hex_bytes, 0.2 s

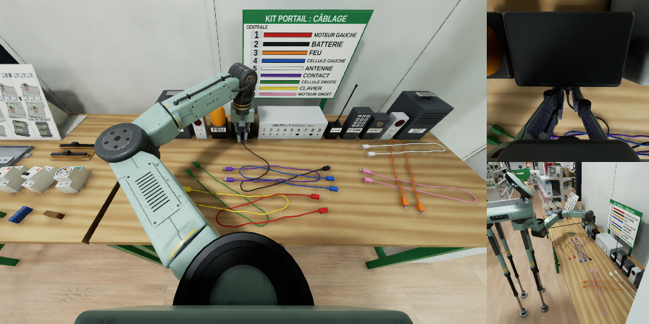R -4 460 528, -1 100 7, 100 1 -1, 14. Base. Head 0 50. Camera 509, 0 77 64, 100 0 0

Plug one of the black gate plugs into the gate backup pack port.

820800800800800800FFF800800800800800
